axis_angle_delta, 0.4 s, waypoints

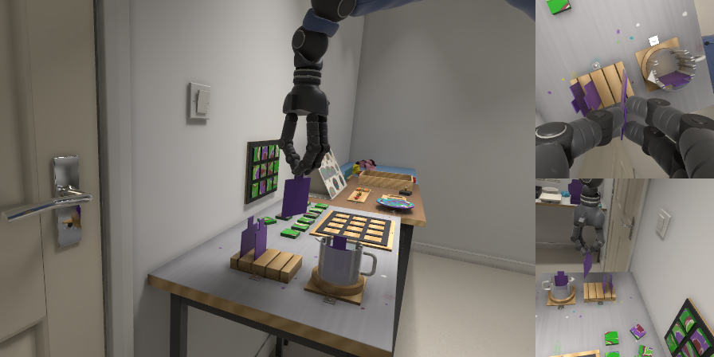R 692 -7 262, -1 1 -100, -100 -2 1, 0, tips 0 -10 176, 15 10 177, -15 9 178. Camera 213 521 359, 73 -66 -18, -66 -75 6

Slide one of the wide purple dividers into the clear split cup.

position: -4.1 -2.2 -0.1; rotation: 0.00 0.04 -1.00 33.7; gripper: 0.0; thumb: 0.0 1.0 -0.4; index: 0.0 -0.7 -0.3; middle: 0.0 -0.7 -0.4
